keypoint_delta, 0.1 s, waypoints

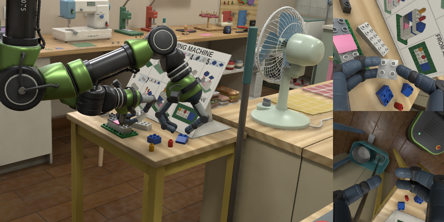R 61 416 1082, -1 100 0, -97 -1 24, 22, tips 0 -20 130, 12 19 130, -12 19 130. L -52 472 1367, 35 60 72, 82 -56 6, 25, tips 0 20 128, 12 -21 131, -12 -22 131. Base. Camera 1323, 2 32 95, 100 -6 0

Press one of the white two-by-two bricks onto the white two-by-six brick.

R500500499501501501501500500t500500500i500499499m500500500 L513489502429534505452510493t500486494i500515491m500513493 B501500500
